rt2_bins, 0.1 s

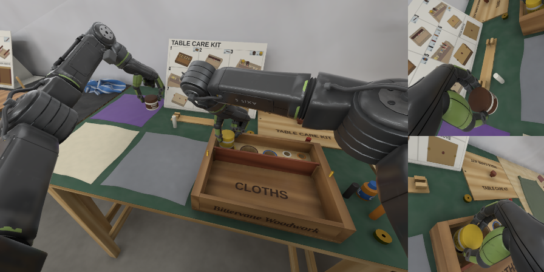R 532 43 81, 0 -1 -100, 70 -71 1, 38, tips 15 18 124, 24 72 125, 6 70 125, -10 43 56, -22 42 51. L 633 342 122, 0 0 -100, -57 82 1, 38, tips 15 -19 124, 24 -74 125, 6 -71 125, -10 -43 56, -22 -41 51. Base. Camera 107 22 414, 76 17 -63, 22 -97 0

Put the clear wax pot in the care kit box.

0 128 128 127 128 128 128 193 128 128 128 128 128 128 128 128 128 128 128 128 128 128 128 128 128 128 128 128 128 193 128 128 128 128 128 128 128 128 128 128 128 128 128 128 128 128 128 128
